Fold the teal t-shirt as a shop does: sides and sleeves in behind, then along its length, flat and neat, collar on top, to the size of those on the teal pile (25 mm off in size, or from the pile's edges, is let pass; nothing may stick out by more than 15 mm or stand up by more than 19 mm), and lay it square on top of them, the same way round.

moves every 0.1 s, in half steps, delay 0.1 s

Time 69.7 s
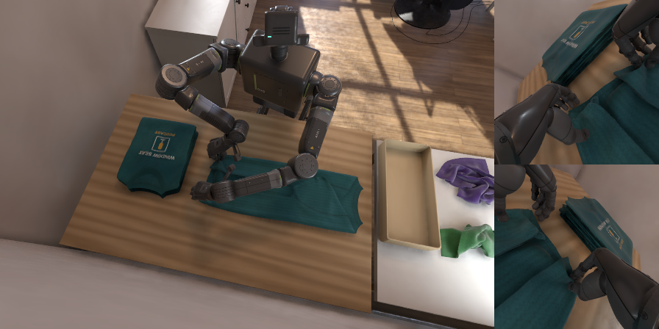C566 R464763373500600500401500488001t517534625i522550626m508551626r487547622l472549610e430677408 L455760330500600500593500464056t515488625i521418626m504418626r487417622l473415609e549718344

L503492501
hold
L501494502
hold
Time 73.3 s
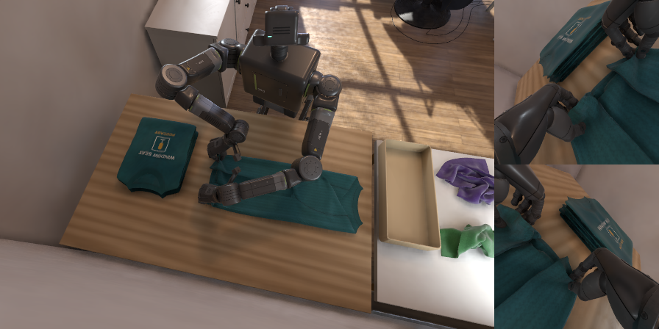C566 R464763373500600500401500488001t517534625i522550626m508551626r487547622l472549610e430677408 L460764329500600499593500464023t514474624i521437626m504437625r487440622l472439609e554722343

L508508502502500499500t501495500i500506499m500504500r500506500l500505500
L510508502t501494500i500506500m500505500r500506500l500505500
L507508501t502493500i500506500m500505500r500506500l500505500
Lt502494500i500506500m500504500r500506500l501505500
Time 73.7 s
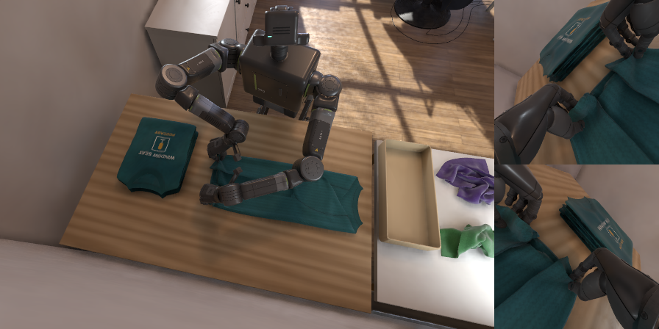C566 R464763373500600500401500488001t517534625i522550626m508551626r487547622l472549610e430677408 L461764328499600500593500464012t513469624i521442626m504442625r487446622l472445609e555722343

Lt502493500i500508499m500505500r500505499l501504500
Lt502498499i500509498m500505500
Li500504499m500505500
Lm500506500
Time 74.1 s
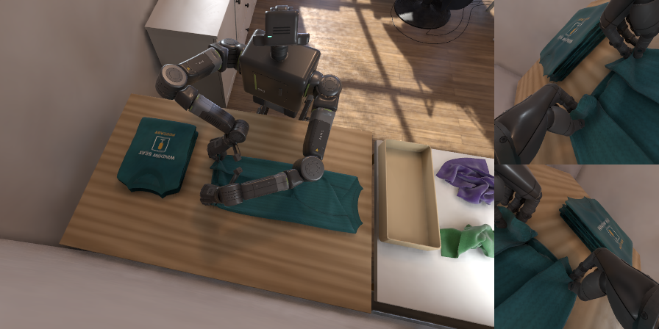C566 R464763373500600500401500488001t517534625i522550626m508551626r487547622l472549610e430677408 L461764328499600500593501464007t514468626i521446627m504446626r487452622l473451609e555722343

Lm500506499
Lt502482495i499511496m500503497
Lt504469489i498518493m500506496
Lt506459481i497522489m501508494
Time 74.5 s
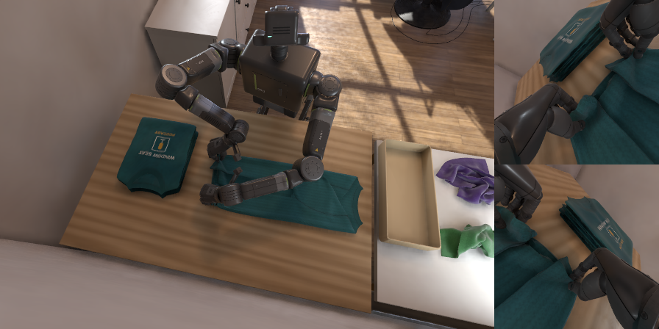C566 R464763373500600500401500488001t517534625i522550626m508551626r487547622l472549610e430677408 L461764328499600500593501464006t514470625i521448626m504450626r487453621l473451609e555722343

hold
Li497521490m501510495
hold
hold
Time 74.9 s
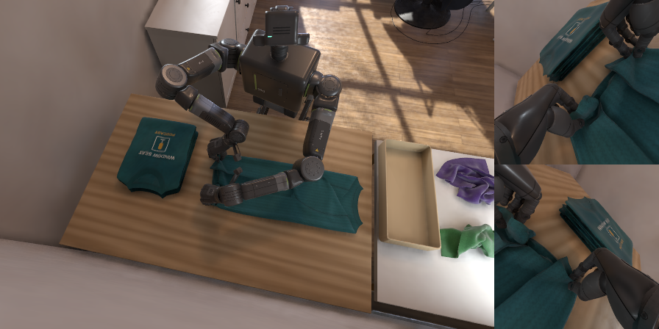C566 R464763373500600500401500488001t517534625i522550626m508551626r487547622l472549610e430677408 L461764328500600500593500464003t514467624i522449626m505449625r487451622l473451609e555722343

Lt506461481i497522489
Lt506460481
R499492503 L501502502
R499482503 L499490503
R498470501 L497478504m501511494
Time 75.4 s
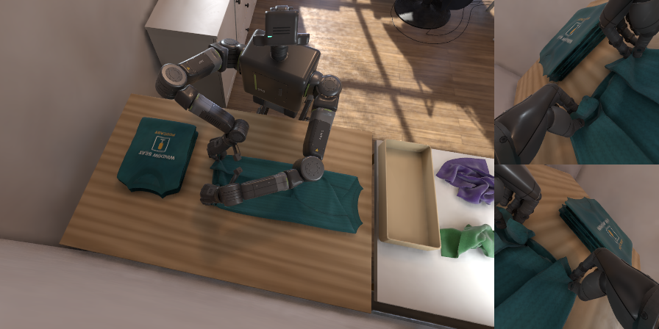C566 R464762373500600500401500488001t517534625i522550626m508551626r487547622l472549610e430677408 L461764328500600500593500464003t513467625i521450626m504449625r487451622l473451609e555722343

R498462501 L497466504
R497456504 L496456505e494472497
R498452505 L495452503
R497450504 L495452503
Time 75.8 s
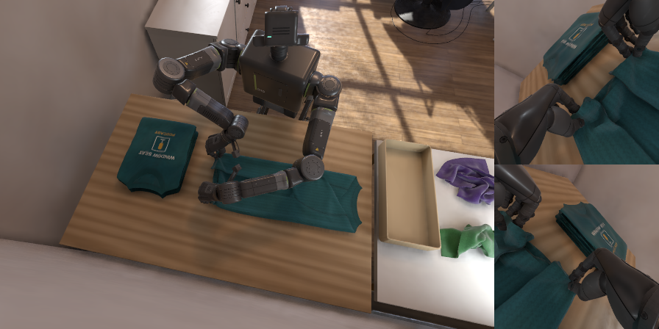C566 R463754373500600500401500488001t517534625i522550626m508551626r487547622l472549610e429672411 L460756329500600500593500464003t514467625i521450626m507449625r487451622l473451609e554718342

R496450502 L495452503
R496448502 L495450503
R497450504 L495452503
R497452504e500470521 L495454503
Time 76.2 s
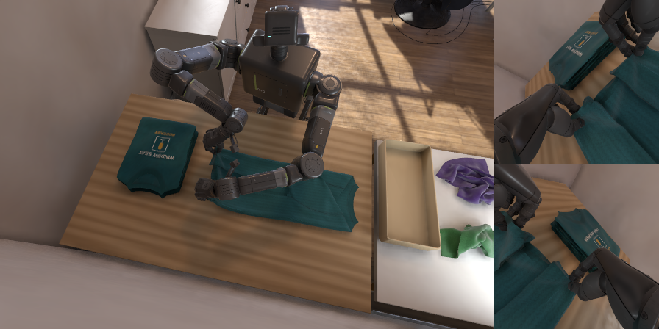C566 R463743373500600500401500488001t517534625i522550626m508551626r487547622l472549610e428667415 L459746329500600500593500464003t514467625i521450626m507449625r487451622l473451609e552713342

R497456504 L495458503
R499462503 L496464502
R498468501e503480514 L498470501
R498478501e507478512 L499478503
